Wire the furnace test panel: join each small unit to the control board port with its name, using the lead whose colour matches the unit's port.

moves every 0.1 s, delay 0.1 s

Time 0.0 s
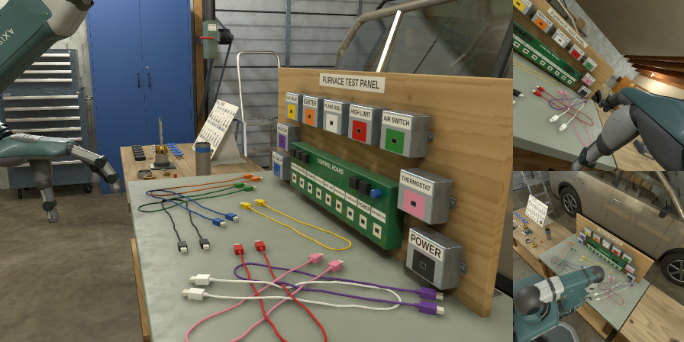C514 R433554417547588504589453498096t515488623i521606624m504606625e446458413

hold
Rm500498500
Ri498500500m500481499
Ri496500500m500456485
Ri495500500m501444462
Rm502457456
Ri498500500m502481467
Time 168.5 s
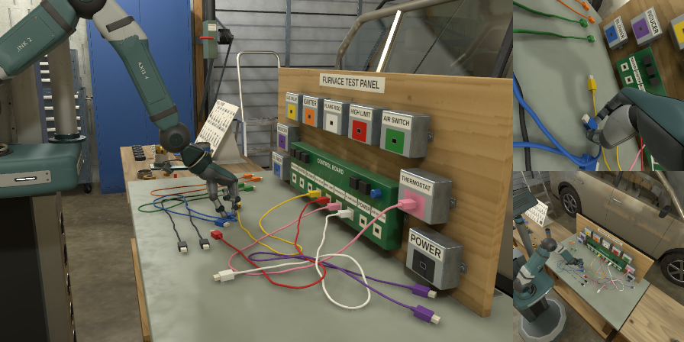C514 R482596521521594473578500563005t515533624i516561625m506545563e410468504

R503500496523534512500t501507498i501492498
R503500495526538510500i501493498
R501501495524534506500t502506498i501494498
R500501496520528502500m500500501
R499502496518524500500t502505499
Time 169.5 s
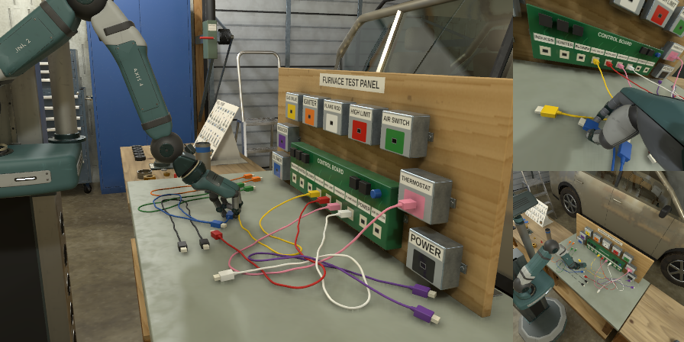C514 R483596520522586547591499459006t516533624i516562626m506545564e414472500

R495507497529518482500
R496507498526514482500
R496507498522510483500m500500501
R497506499518506485500
R498504499511503490500
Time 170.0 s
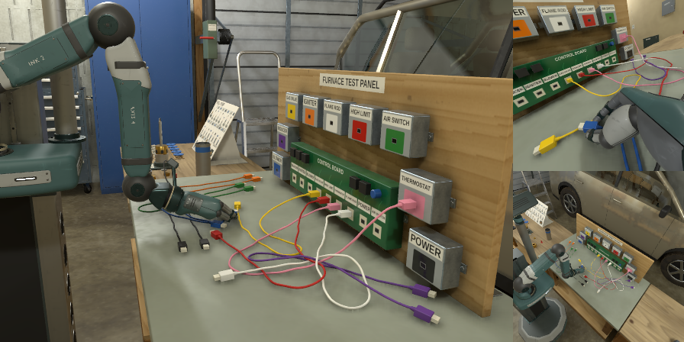C514 R482598520558545568576500435005t516533624i516562626m506544566e425490501

hold
hold
hold
R499502500t500509498i501490497
R499499499t501515495i502484494
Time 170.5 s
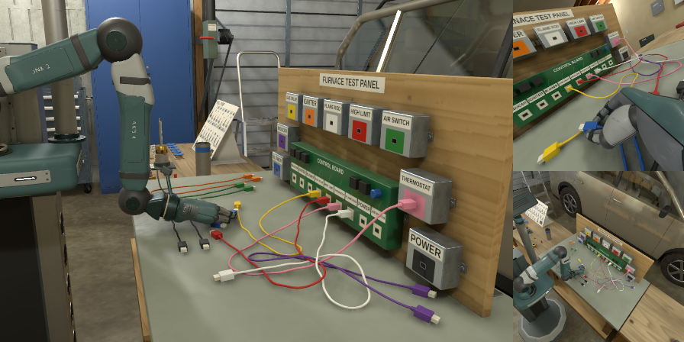C514 R482597520561538569575499434005t516532624i516562626m506544566e426492501

R500493496502501500500t502517494i503482493m500501499
R501484491501502500500t502518494m500501498
R504471481501504500500t501515495i502485495
R507462472501507499500m500500498
R510460460502509499500
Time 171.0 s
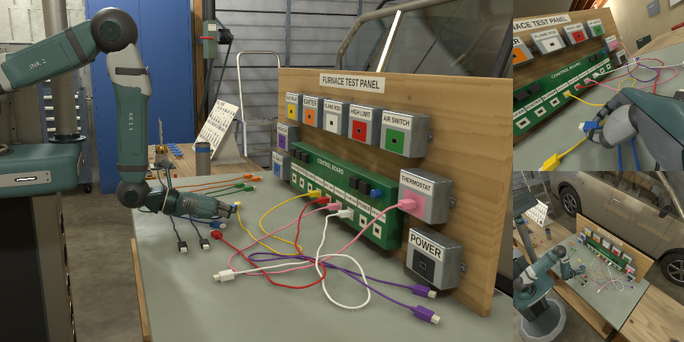C514 R483588514565537567572501430005t516533624i516561625m506545564e421481496

R513462451502511499500t501516495i503484495
R515468444502512500500
R515475440501513500500t501517494i503483493
R515479441501512499500
R514481447501511499500
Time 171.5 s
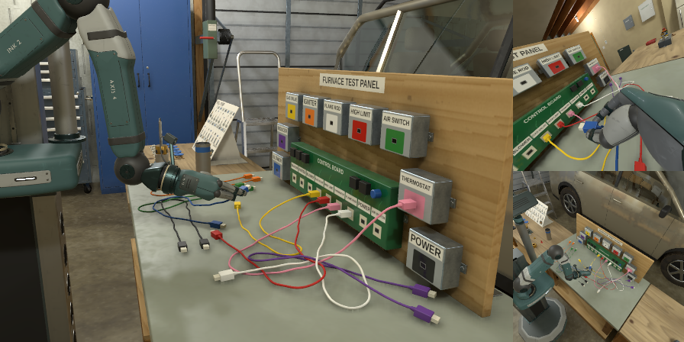C514 R491571487577535553556502417004t516533624i516560625m506545563e412469482

R510485459501508499500i503483494
R506491473501506500500
R503496485
hold
hold
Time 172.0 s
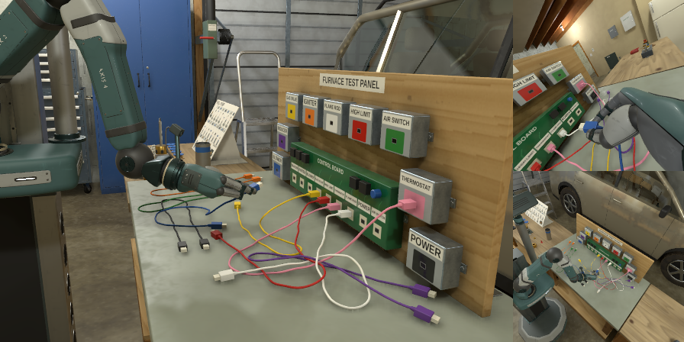C514 R495566471583534545547503412004t516533624i516561625m506545563e409467478

hold
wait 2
B498500500
B491500500
B482500500
B471500500
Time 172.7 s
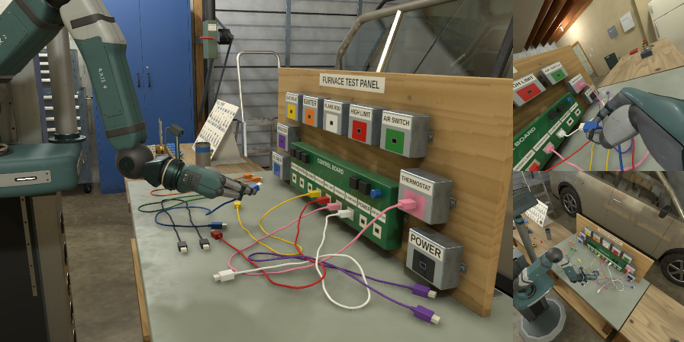C514 R495566473583534545547504412004t516533624i516561625m506545563e408467481

B462500500
B454500500
B447500500
B441500500
B436500500
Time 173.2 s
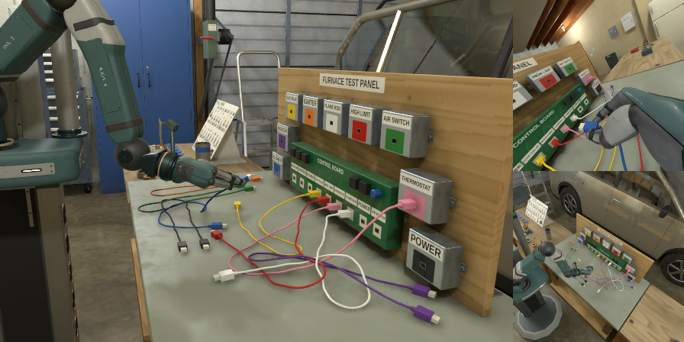C514 R488566492583534545547503412004t516533624i516561625m506545563e403467498

B432500500
B429500500
B428500501
Rt502517494 B429500501
B432500500
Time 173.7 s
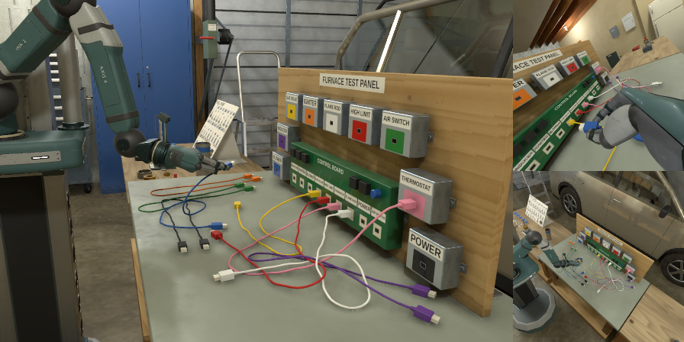C514 R476566530583534545547503412004t515533624i516561625m506545563e389467540

B435500500
B440500500
B446500500
B453500500
R500500499 B461500500
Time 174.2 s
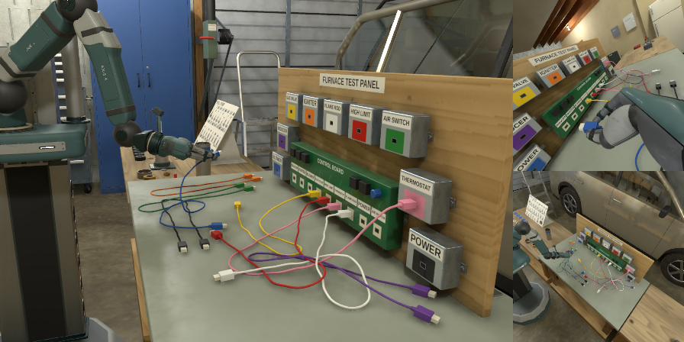C514 R467566558583534545547503412004t515533624i516561625m506545563e381467564

B470500500
B479500500
B489500500
hold
Rt503517494
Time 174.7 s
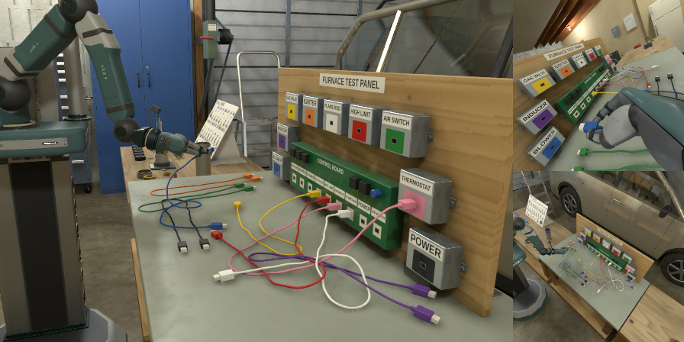C514 R462566572583534545547503412004t515533624i516561625m506545563e377467578

hold
hold
hold
hold
hold
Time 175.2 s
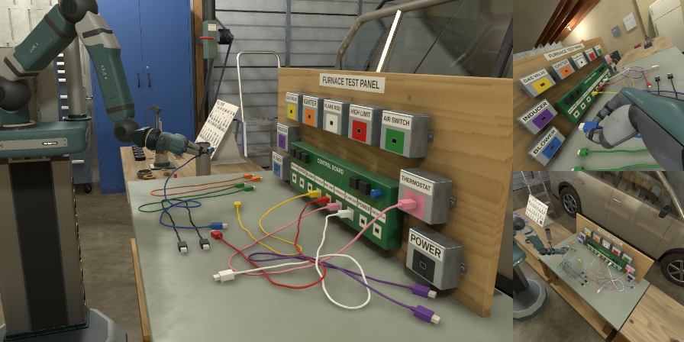C514 R462566571583534545547503412004t516533624i516561625m506545563e377467578

R503502493500501500500
R507505483500503500500
R513509469501506499500
R518512457502508499500
R521515448502509499500
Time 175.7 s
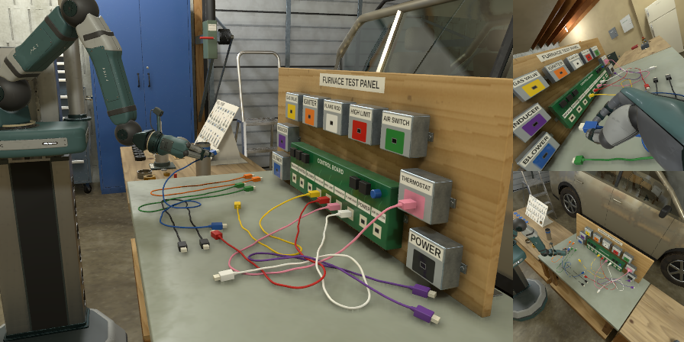C514 R466568565585533542543503410004t516533624i516561625m506545563e379470575

R523516442501509499500
R524516440501509499500
R526516442501508499500
R532513453501506499500
R539510468501503499500
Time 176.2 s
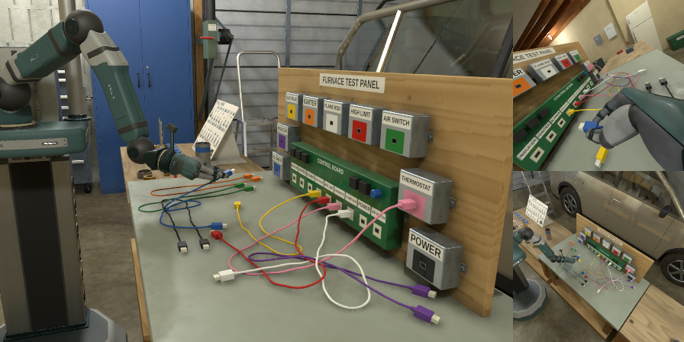C514 R480577534591530529528506404004t516533624i516561625m506545563e386486561

R548506487501499499500
R554503502500497500500
R554503510500496500500
R548505511500496500500
R539508509500497500500
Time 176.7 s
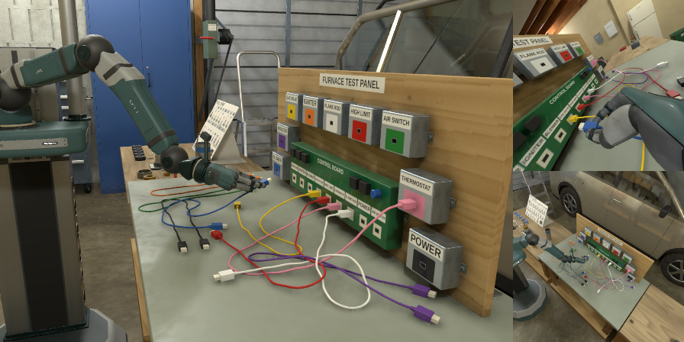C514 R507580532590529532532506405004t516533624i516561625m506545563e393503562

R531510506500498500500
R524511504500498500500
R519511503
R513508501
R507504500
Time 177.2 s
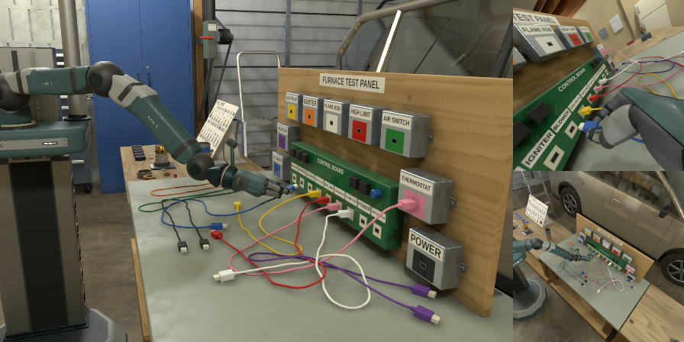C514 R521586535589529535535506406004t516533624i516561625m506545563e397518564

R504501500
R502501500
R501501500
hold
hold
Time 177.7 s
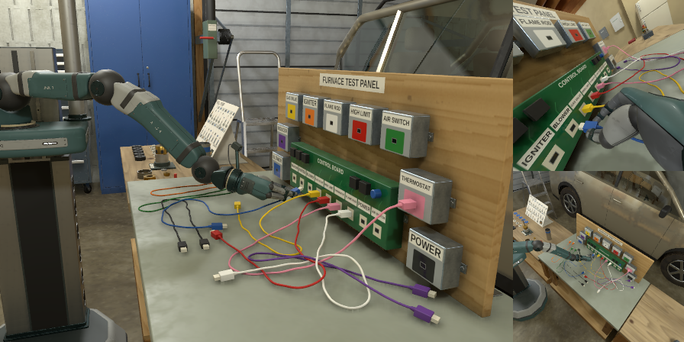C514 R523587535589529535535506407004t516533624i516561625m506545563e397520564

R500500500
hold
hold
R500499500
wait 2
R503500501499500500500
R506500502499499500500
